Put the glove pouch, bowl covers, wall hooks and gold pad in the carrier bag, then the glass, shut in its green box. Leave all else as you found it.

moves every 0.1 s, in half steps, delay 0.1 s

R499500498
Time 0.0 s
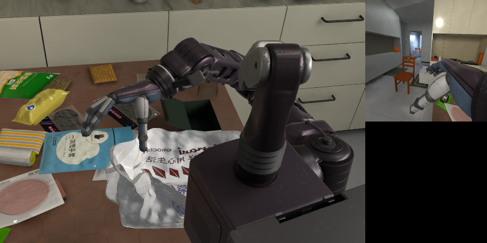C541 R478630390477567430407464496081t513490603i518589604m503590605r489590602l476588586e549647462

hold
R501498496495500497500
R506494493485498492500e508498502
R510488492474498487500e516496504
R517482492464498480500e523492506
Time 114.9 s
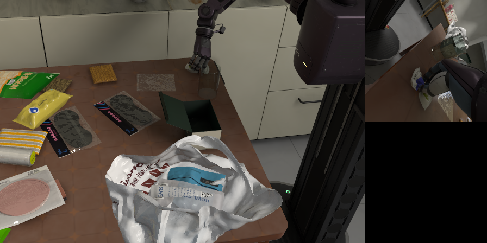C541 R528731595471595495516500401002t512529605i517547606m503540606r489538602l477540592e581645632

Ri500493498
R500502500i500493498
hold
hold
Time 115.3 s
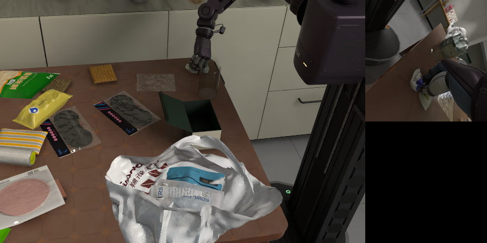C541 R528731595471595495516500401001t512528605i518544606m503539606r489538602l477540592e581645632

Ri500495498
hold
Rt501507498i500498499m500498499
Rt501513496i499496498m500497498
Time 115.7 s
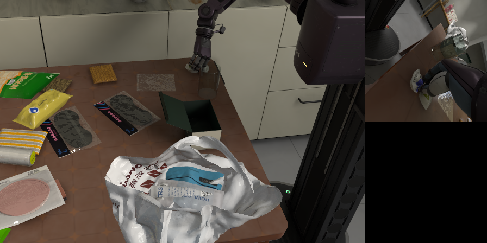C541 R528731595471595495516500401000t512528605i518542605m503539606r489538602l477540592e581645632

Rt502518494i499493497m501495497
Rt502519493i499492497
hold
hold
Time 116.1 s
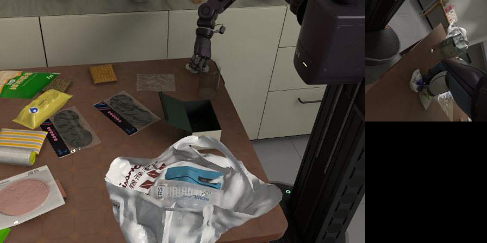C541 R527731595471595495516500401000t513530605i518543605m504540606r489538602l477540592e581645632

hold
hold
hold
R500496498
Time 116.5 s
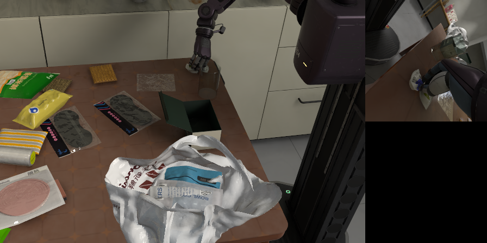C541 R527731595471595495516500401000t513530605i518543605m504540606r489538602l477540592e581645632

R500488498
R500472498
R500458498
R500442498
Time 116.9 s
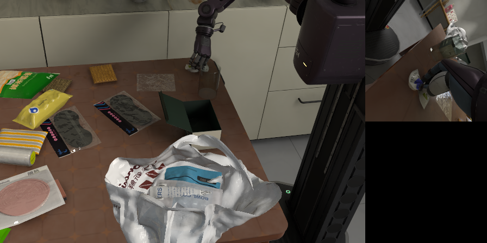C541 R528728595471596495516500401000t513530605i518543606m504540606r489538602l477540592e585644632

R500432498
R500424498
R500422498
R499428498
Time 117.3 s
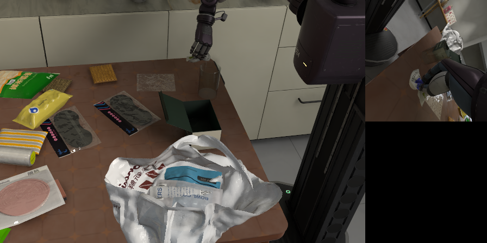C541 R528714595471595495516500401000t514530605i518544606m504540606r489538602l477540592e593644633

R499436498
R500454498
R500470498
R500486498
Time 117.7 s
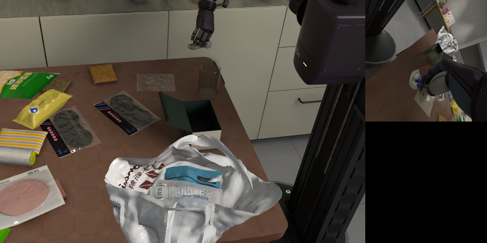C541 R528703595471595495516500401000t514531605i518544606m504540606r489538602l477540592e596643634

hold
hold
hold
hold
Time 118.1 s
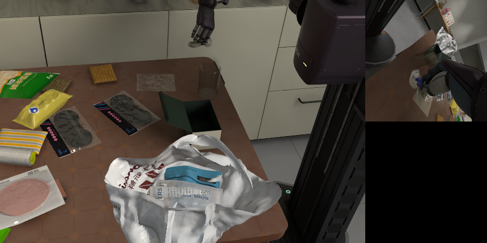C541 R528702595471595495516500401000t514532604i519545606m504540606r489538602l477540592e596643634

hold
hold
hold
hold
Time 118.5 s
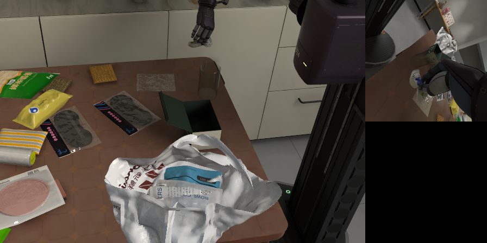C541 R528702595471595495516500401000t514532604i519545606m504540606r489538602l477540592e596643634

hold
hold
hold
hold
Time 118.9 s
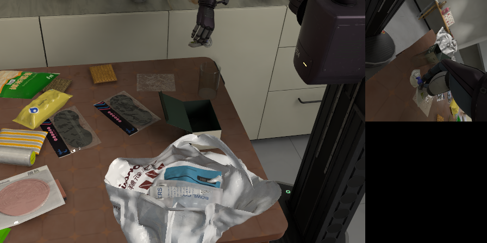C541 R528702595471595495516500401000t514532604i519545606m504540606r489538602l477540592e596643634

hold
Ri498489496
hold
hold
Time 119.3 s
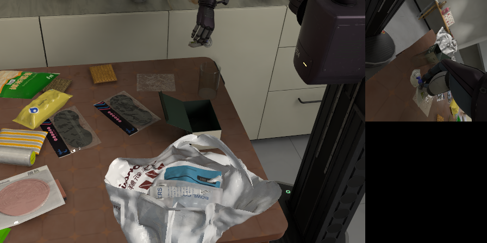C541 R528702595471595495516500401000t514533604i518546606m504540606r489538602l477540592e596643634

hold
hold
hold
hold
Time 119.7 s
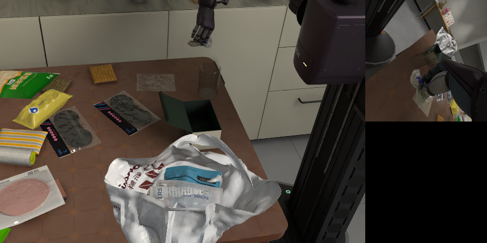C541 R528702595471595495516500401000t515533604i517546607m504538605r489538602l477540592e596643634

hold
hold
hold
hold
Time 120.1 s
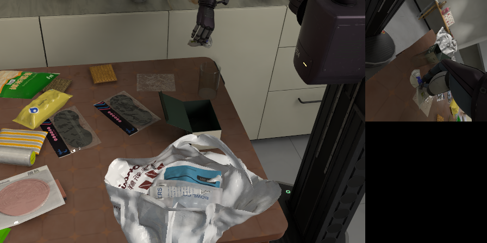C541 R528702595471595495516500401000t514533604i517546607m504539605r489538602l477540592e596643634

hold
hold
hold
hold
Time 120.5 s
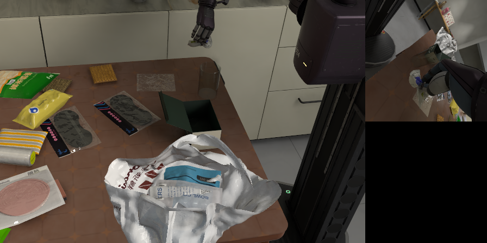C541 R528702595471595495516500401000t514533604i517546607m504538605r489538602l477540592e596643634

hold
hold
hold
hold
